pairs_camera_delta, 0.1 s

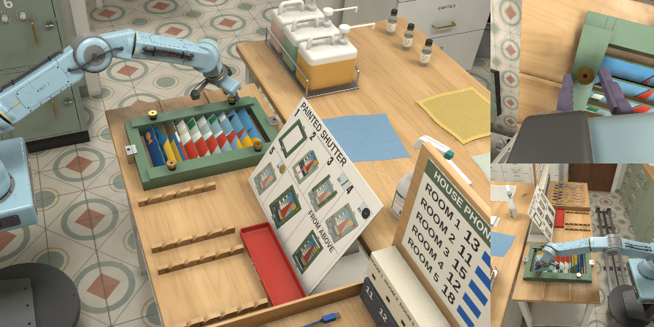R -58 -231 1815, 31 45 84, 70 49 -52, 37. Base. Camera 1968, 2 -74 -67

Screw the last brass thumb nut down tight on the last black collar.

position x=-1 y=+5 z=+5 rotation rx=+0.1 ry=-0.1 rz=+0.1 | base forward=+0 left=+0 turn_left=+0.0
